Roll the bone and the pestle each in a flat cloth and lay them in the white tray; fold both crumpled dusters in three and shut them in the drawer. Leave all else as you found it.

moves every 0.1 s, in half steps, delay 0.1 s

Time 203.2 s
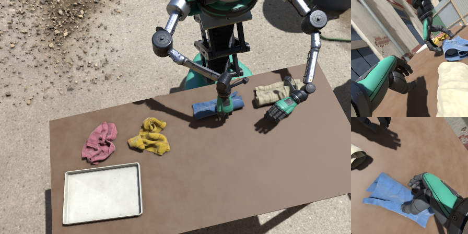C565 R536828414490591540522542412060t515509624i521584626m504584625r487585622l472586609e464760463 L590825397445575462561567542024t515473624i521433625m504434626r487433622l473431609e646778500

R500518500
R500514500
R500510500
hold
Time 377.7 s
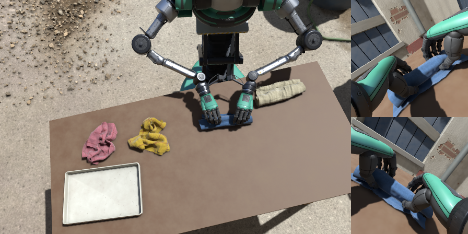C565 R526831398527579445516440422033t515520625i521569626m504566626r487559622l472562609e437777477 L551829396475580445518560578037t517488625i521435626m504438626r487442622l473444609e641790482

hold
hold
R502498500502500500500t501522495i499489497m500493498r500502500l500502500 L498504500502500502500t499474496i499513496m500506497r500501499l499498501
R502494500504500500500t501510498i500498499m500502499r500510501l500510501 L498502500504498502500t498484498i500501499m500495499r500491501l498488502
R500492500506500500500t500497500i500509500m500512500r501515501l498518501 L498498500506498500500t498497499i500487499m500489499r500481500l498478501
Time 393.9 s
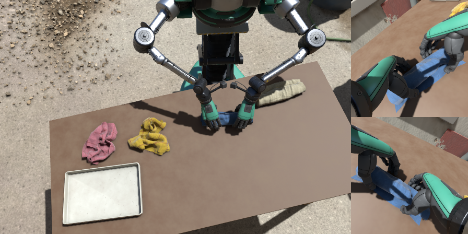C565 R527832400528595512516508402066t515506624i521588625m504588625r487588622l473590609e444755465 L551831399476596512518492598068t515495624i521411625m504412625r487411622l472409609e636774468

R500498500t500502500i500499500r500497500l500497500 L500494502496502500500t500494500i500505500m500504500r500504500l500505501
Rt500507500i500496500m500499499r500494500l500494500 L502488502494504498500t500489500i500511500m500509500r500510500l500510501e506488500
R500498500t500502500i500498500m500498500r500499500l500499500 L506478502490508494500t500487500i500513500m500512500r500512500l500512500
R500496502r500501500 L508470502484512490500t500497500i500501500m501500500r500506500l500504499
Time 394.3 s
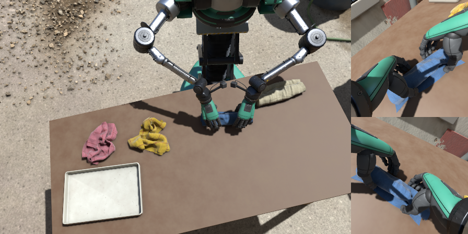C565 R527832400528595512516508402063t515508624i521586625m504587625r487585622l473586609e444755465 L551830399476597511519494598059t515490624i521417625m504416625r487416622l472415610e637773468

R502496502 L512462504480516490500t500492500i500503500m500501500r500505500l500503500
R502494500498502502500 L514460504476518492500t500498500i500503500m500504500l500502500
R506496500496502502500 L520466504476520496500t500497500m500505500
R508496502494502504500 L526474502476524500500m500504500
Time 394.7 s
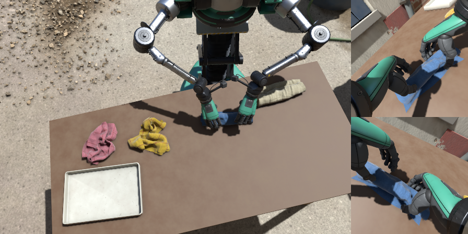C565 R527831400527596511515507401062t515509624i521585625m504586625r487586622l473588609e444755465 L553823400483599500529505596044t515481624i521423625m504421625r487424622l472422609e640769469

R510498502494502506500 L530482502478526504500t500493500i500503500m500501500
R512498502492504506500e512494492 L532488502480526508500t500499500i500501500m500501500
R512498502492504506500 L532492502480526510500t500495500i500503500m500502500
R512498502492504506500 L534492502480526512500t500503500i500499500m500501500
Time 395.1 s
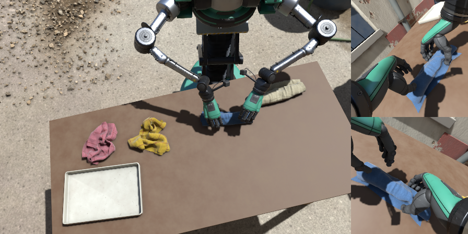C565 R529831400524597507513504401062t515509624i521585625m504586625r487586622l473588609e445755464 L559819399480597487544521587037t515478624i521427625m504425625r487425622l472423609e648768476

R512496502492502506500 L534494502480528512500
R512498502492502506500 L534492502480526510500
R510498500492504504500 L530492500482524510500
R510498500492504504500 L526494502486520508500
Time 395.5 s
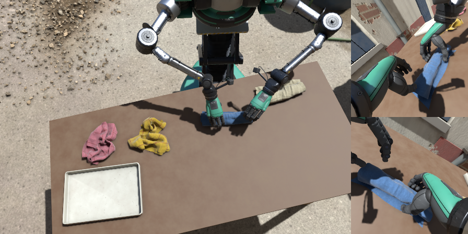C565 R531830401520598501511499401062t515509624i521585625m504586625r487586622l473588609e447755463 L565817399470593478557536574039t515480624i521426625m504426625r487425622l472423609e655765483

R510498502494502504500 L526496500486518508500
R510500502494502504500 L526496500486518506500
R508500502494502504500 L526496498484520508500
R510498502492502504500 L524496500484522510500
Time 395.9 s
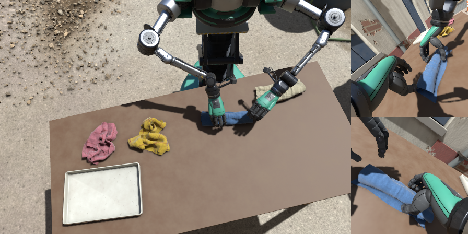C565 R533830400517598496509494401062t515509624i521585625m504586625r487586622l473588609e449755462 L570816399462588474564546561039t515480624i521426625m504426625r487425622l472423609e658764487

R510498502492502504500 L524498502484526512500
R510500502490502504500 L522504502484528512500
R506500502490502504500 L514512502486528516500
R502502502490502502500 L508518502488528518500
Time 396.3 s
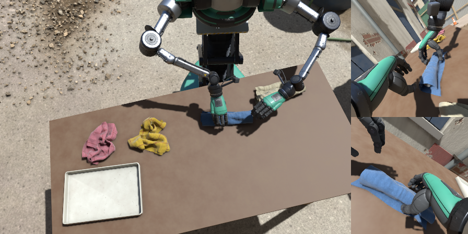C565 R534830400514598490508489401062t515509624i521585625m504586625r487586622l473588609e451756461 L575815399451582472569557544039t515480624i521426625m504426625r487425622l472423609e657776493

R500502502490500500500 L502524502490530520500e464562492
R500502504490500500500 L500528502490530518500e454564486
R500502504490500500500 L500530504492528518500e448560480
R500502502492500500500 L500526504494526518500e446548476
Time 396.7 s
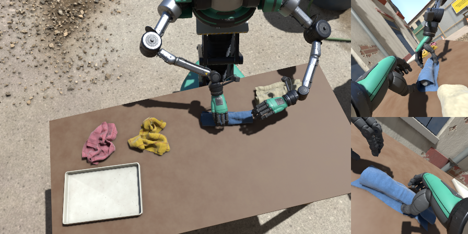C565 R535830401513598483507482402062t515509624i521585625m504586625r487586622l473588609e451758461 L575820400435573478568569525039t515480624i521426625m504426625r487425622l472423609e650788491

R498502502492500500500 L498526504496524516500e446540474
R500500502494500500500 L498520502496518512500e454528476
R500500502496500500500 L498512502496512508500e468518482
L500506502498508504500e482510490
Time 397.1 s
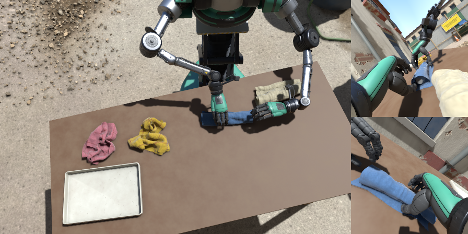C565 R535831401513597477508476403062t515509624i521585625m504586625r487586622l473588609e451759461 L575824401424564486563577512039t515480624i521426625m504426625r487425622l472423609e640796487

R500502502498500500500
R500500500
hold
hold
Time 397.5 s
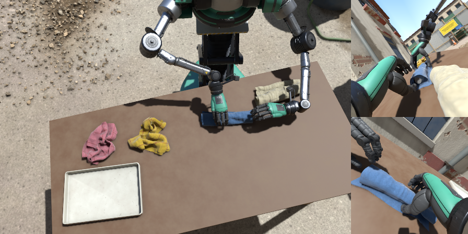C565 R535831401513596476508475403062t515509624i521585625m504586625r487586622l473588609e451760461 L575825401423562488562578509039t515480624i521426625m504426625r487425622l472423609e638798485

hold
R500500500
R500502500
R500504498
R500506498
R500506498
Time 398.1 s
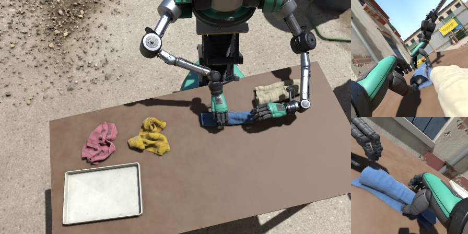C565 R535832401513596476508475403062t515509624i521585625m504586625r487586622l473588609e451760461 L575825401423562489562578509039t515480624i521426625m504426625r487425622l472423609e638798485

hold
hold
R500500500
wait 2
R500500500
R502502500
R502504500
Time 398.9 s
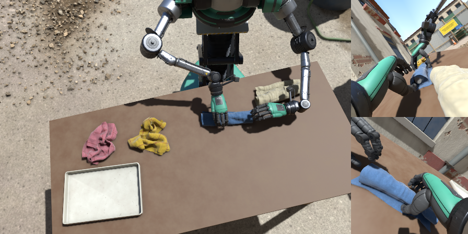C565 R535832400513596476508475403062t515509624i521585625m504586625r487586622l473588609e451761461 L575825401423562488562578509039t515480624i521426625m504426625r487425622l472423609e638798485

R502506498
R500506498
R500508500
Rt501500501
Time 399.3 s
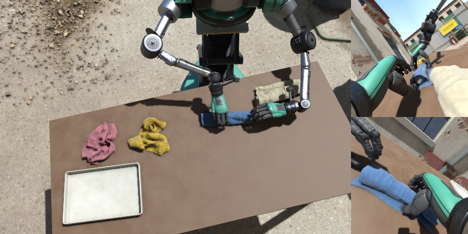C565 R535833400513596476507475403062t515508624i521585625m504586625r487586622l473588609e451761461 L575825401423562488562578509039t515480624i521426625m504426625r487425622l472423609e638798485

R500506500
hold
Rt501499500
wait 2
Rt501499500 L498500498
L496500498
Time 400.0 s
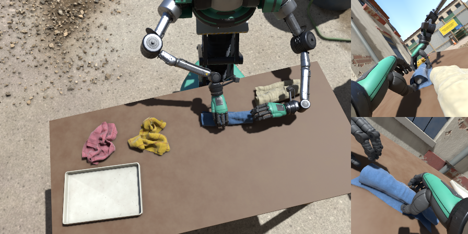C565 R535833400513596477508475403062t515509624i521585625m504586625r487586622l473588609e451761461 L575825401423562488562578509039t515480624i521426625m504426625r487425622l472423609e638798485

L494502500
L492502500
L490504500
Rt501498500 L488504500
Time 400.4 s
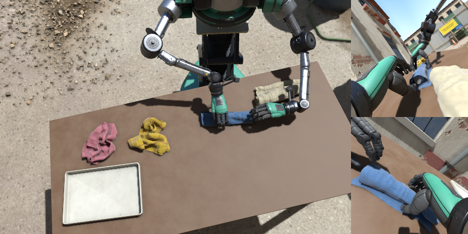C565 R535833400513596477508475403062t515509624i521585625m504586625r487586622l473588609e451761461 L574825401423562488562578509039t515480624i521426625m504426625r487425622l472423609e637798485

L486504500
L486502500
L488502500
Rt501499501 L488502500
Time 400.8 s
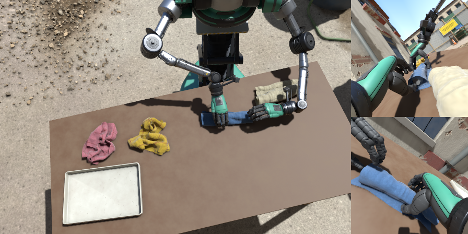C565 R535833400513596476507475403062t515508624i521585625m504586625r487586622l473588609e451761461 L571826401423563488562578509039t515480624i521426625m504426625r487425622l472423609e636799485

L488502500
L488502500
L488502498
L488500498
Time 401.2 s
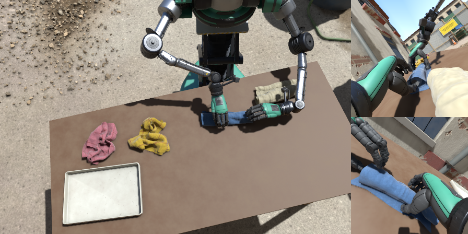C565 R535833400513596476508475403062t515509625i521585625m504586625r487586622l473588609e451761461 L569826401423563489562578509039t515480624i521426625m504426625r487425622l472423609e635799485

Rt502498500 L488500498
L488500500
L488500500
R500506502 L488500500
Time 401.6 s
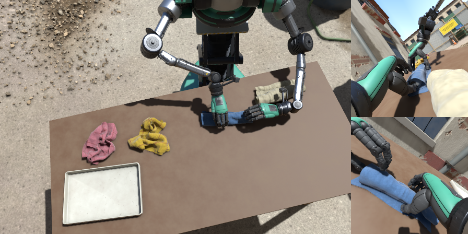C565 R535833400513596477508475403062t515509625i521585625m504586625r487586622l473588609e451761461 L566827401423563488562578509040t515481624i521426625m504426625r487425622l472423609e635800485

Rt502498499 L486500500
L486500500
L486500500
L488500500
